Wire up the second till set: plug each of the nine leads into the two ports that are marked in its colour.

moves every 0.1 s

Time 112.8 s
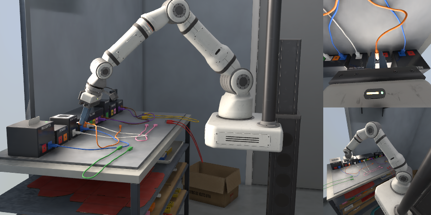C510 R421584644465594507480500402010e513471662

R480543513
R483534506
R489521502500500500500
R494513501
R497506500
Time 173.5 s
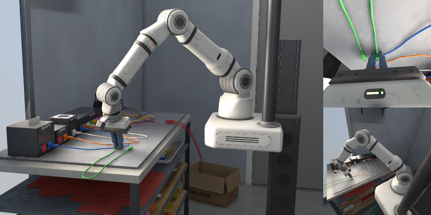C510 R460602628512594532406500533010e511482643

R500471500
R501458501
R500448503500499500500
R498447508500496500500
R494460525501485500500
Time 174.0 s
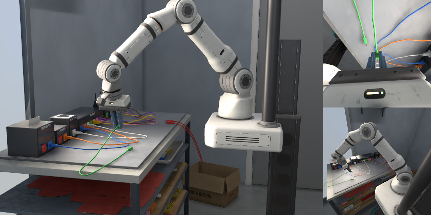C510 R459580630510594532404500529010e518471648

R489477544501475500500
R487492556501468500500
R485497559501466500500
R486500558501465500500
R486500558501466500500
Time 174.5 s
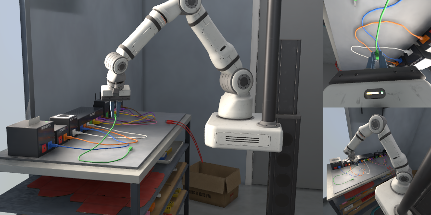C510 R453576658491594533403500474010e524462662

R486499558501466500500
R485499559501466500500
R485499558501465501500
R486499558501466501500
R487499556501467500500
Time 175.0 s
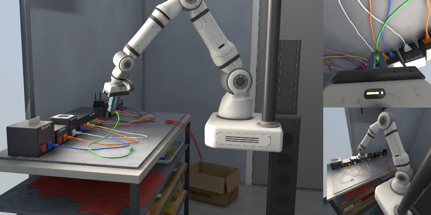C510 R446576687474594523434500425010e528456678

R487500554501468500500
R485505550501470500500
R484510546501473500500
R481519538501478500500
R478533527500485501500
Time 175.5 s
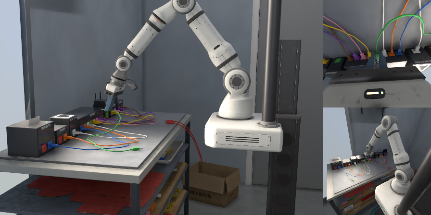C510 R438582709466594509474500403010e524459692

R478542516500492500500
R481540508
R486528503
R493517501
R496509500
